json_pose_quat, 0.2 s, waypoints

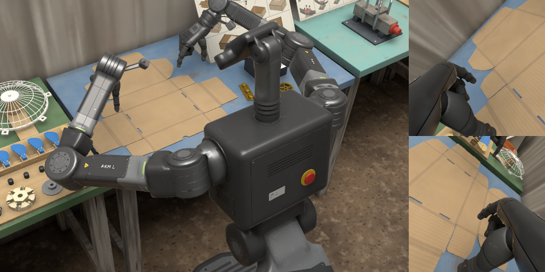R 630 -144 97, 0 7 -100, 5 100 7, 58, tips 15 -3 125, 15 96 126, 6 43 74, -10 40 66, -22 39 60. L 567 190 118, 0 -1 -100, -99 17 0, 58, tips 15 3 125, 15 -96 126, 6 -44 74, -10 -40 66, -22 -39 60. Base. Camera -655 684 1211, 59 -41 -69, -55 -84 3
{"right": {"position": [0.630, -0.144, 0.097], "rotation": [0.002, -0.024, -0.999, -0.036], "gripper": 0.058, "thumb": [0.015, -0.003, 0.125], "index": [0.015, 0.096, 0.126], "middle": [0.006, 0.043, 0.074], "ring": [-0.010, 0.040, 0.066], "little": [-0.022, 0.039, 0.060]}, "left": {"position": [0.567, 0.190, 0.118], "rotation": [0.002, 0.646, -0.764, 0.002], "gripper": 0.058, "thumb": [0.015, 0.003, 0.125], "index": [0.015, -0.096, 0.126], "middle": [0.006, -0.044, 0.074], "ring": [-0.010, -0.040, 0.066], "little": [-0.022, -0.039, 0.060]}, "base": [0.000, 0.000, 0.000]}

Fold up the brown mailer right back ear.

{"right": {"position": [0.648, -0.142, 0.046], "rotation": [-0.003, -0.006, -0.999, -0.035], "gripper": 0.044, "thumb": [0.015, 0.007, 0.120], "index": [0.015, 0.085, 0.118], "ring": [-0.010, 0.040, 0.067], "little": [-0.021, 0.039, 0.060]}, "left": {"position": [0.583, 0.191, 0.114], "rotation": [0.003, 0.584, -0.812, 0.006], "gripper": 0.044, "thumb": [0.015, -0.007, 0.120], "index": [0.015, -0.085, 0.118], "ring": [-0.010, -0.040, 0.067], "little": [-0.021, -0.039, 0.060]}}
